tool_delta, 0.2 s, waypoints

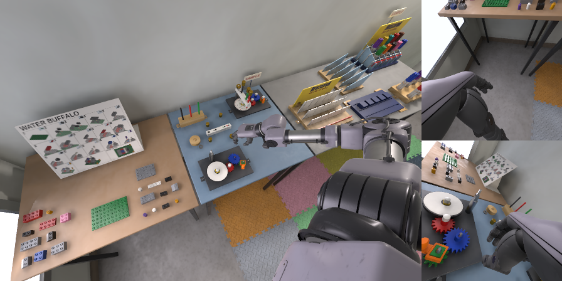R 154 775 433, -6 100 2, -94 -6 32, 27, tips 15 26 124, 22 68 126, 5 69 125, -11 40 66, -27 37 59. L -107 804 -346, 54 84 3, 78 -49 -38, 96, tips 15 12 123, 26 -105 124, 5 -106 125, -16 -106 122, -40 -102 103. Base. Head -53 60. Camera 856, 0 87 50, 100 0 0

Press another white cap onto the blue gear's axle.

R449493507500499497500t500500501i500500500m500500500r500500500l500500500 L500500500500500500500 B500500500
